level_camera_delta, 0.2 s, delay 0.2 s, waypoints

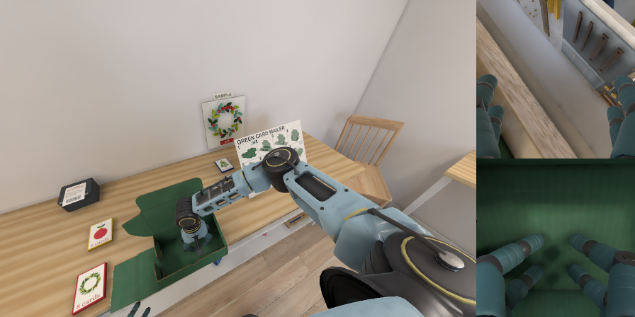R -154 644 269, -1 100 3, -90 0 -44, 25, tips 19 -19 131, 19 22 131, -19 20 131, -19 -21 131. L -341 743 63, 11 39 91, -55 79 -27, 112, tips 19 66 131, 19 -66 131, -19 -66 131, -19 66 131. Base. Camera 1462, 0 64 77, 100 0 0

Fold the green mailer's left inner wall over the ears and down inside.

R502509501501500501514t500491502i500505501m500500500r500500500 L494490515499500502500t500500500i500500500m500500500r500500500 B500500500
